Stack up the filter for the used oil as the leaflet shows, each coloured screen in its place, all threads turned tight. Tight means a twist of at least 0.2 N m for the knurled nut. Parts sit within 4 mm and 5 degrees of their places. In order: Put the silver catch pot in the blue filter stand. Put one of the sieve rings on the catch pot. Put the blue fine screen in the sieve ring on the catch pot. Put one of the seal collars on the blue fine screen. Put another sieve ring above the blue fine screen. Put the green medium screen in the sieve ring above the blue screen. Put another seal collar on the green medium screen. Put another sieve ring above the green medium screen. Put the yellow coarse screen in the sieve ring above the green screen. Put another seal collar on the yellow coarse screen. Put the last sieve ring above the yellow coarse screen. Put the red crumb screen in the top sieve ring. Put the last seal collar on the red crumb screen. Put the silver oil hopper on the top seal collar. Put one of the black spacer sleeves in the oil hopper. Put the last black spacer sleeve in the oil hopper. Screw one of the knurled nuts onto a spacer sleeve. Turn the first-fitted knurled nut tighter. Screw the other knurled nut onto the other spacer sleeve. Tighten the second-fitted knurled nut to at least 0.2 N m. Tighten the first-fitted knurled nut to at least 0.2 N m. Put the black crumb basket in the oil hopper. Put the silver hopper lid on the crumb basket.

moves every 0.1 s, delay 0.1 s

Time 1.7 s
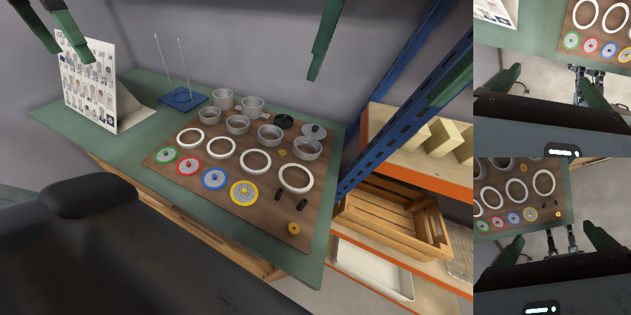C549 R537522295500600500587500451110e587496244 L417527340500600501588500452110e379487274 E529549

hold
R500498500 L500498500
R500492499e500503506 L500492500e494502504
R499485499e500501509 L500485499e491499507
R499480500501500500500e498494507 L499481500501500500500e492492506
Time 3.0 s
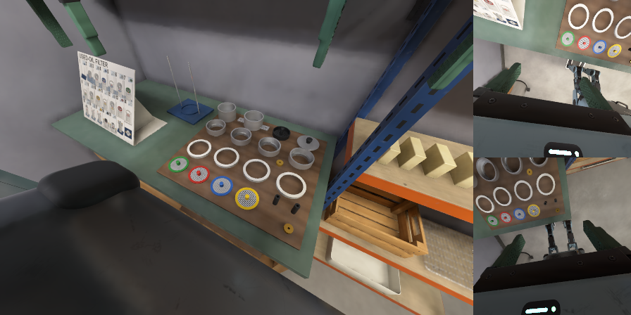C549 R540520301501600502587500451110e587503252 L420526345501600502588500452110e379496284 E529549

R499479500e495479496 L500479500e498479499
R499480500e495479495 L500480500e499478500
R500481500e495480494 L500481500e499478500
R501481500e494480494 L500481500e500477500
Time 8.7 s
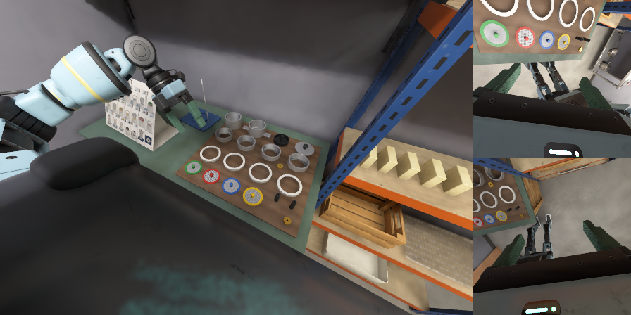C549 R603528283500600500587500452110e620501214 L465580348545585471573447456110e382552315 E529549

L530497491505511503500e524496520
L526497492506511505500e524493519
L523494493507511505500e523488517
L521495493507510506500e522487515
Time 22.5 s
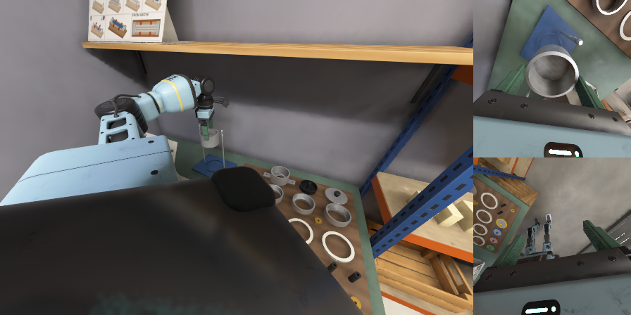C538 R614532212500600500544500410110e589505145 L465596416500600499493499400090e421547353 E564538

L500545500
L500545499
L499542499
L499538499
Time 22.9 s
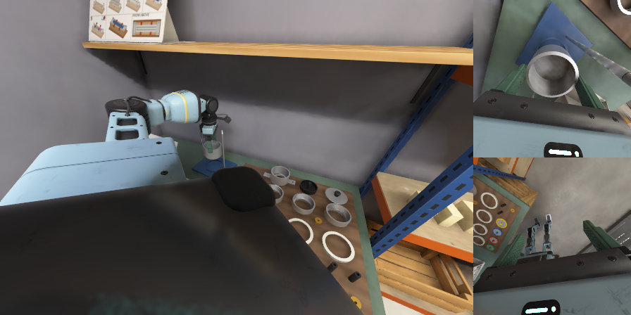C538 R614532212500600500544500410110e589505145 L467613418500600500493500400090e424548355 E564538

L500527499
L500516499
L499506499
L500501500
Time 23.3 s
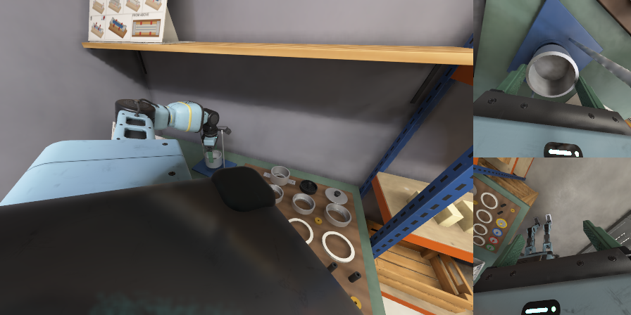C538 R614532212500600500544500410110e589505145 L466629417500600500493500400090e426549356 E564538

hold
hold
hold
L500501500
L501503500
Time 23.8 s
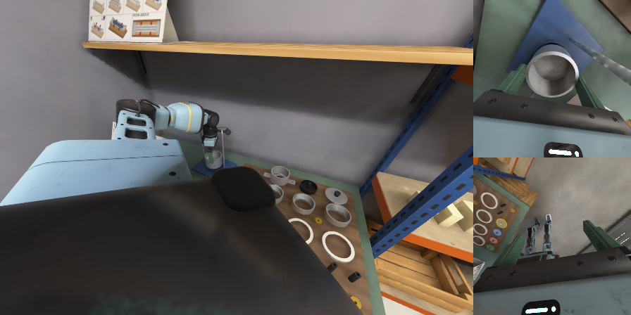C538 R614532212500600500544500410110e589505145 L466629418500600500493500400090e427549356 E564538

L501505500
L500505500
L500505500
L500504500
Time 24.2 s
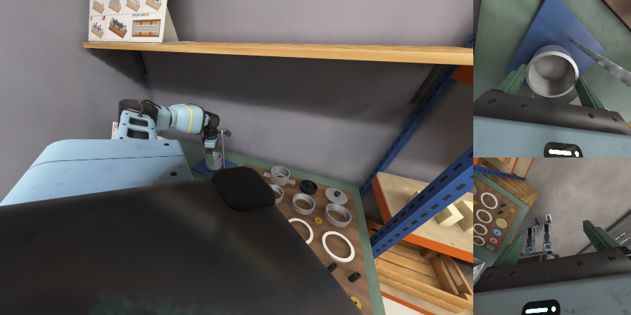C538 R614532212500600500544500410110e589505145 L467632418500600500493500400090e428550357 E564538

L499503499
L499503499
L500502500
L500502500499500500500
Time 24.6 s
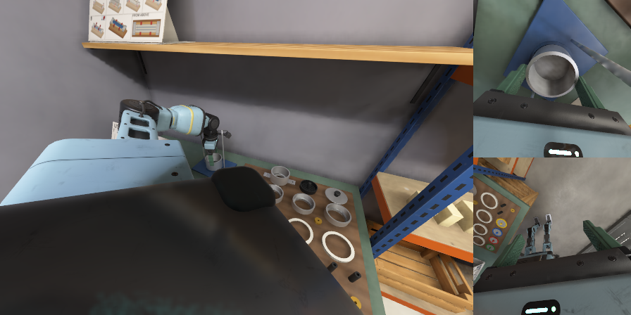C538 R614532212500600500544500410110e589505146 L466634418500600500493500400090e428550357 E564538

hold
L500499500
hold
hold
